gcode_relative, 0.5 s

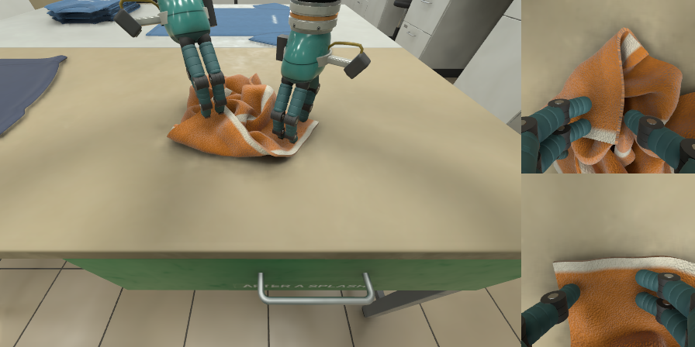R 501 -65 211, 0 0 -100, -85 53 0, 51, tips 0 -35 145, 12 33 146, -12 33 146. L 502 88 251, -22 -13 -97, 85 46 -26, 30, tips 0 24 145, 12 -23 147, -12 -23 147. Base. Head 0 49. Camera 186 0 430, 66 0 -75, 0 -100 0

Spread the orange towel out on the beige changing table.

T1 G91 G1 X0.0 Y0.1 Z-0.5 A0.0 B0.0 C0.0 S40.7
T1 M100 (thumb) 0.0 5.5 -0.1
T1 M100 (index) 0.0 -4.6 -0.2
T1 M100 (middle) 0.0 -5.5 -0.2
T2 G91 G1 X-1.3 Y-1.0 Z-1.4 A0.0 B0.0 C0.0 S20.1
T2 M100 (thumb) 0.0 -4.3 -0.1
T2 M100 (index) 0.0 5.4 -0.1
T2 M100 (middle) 0.0 5.4 -0.1
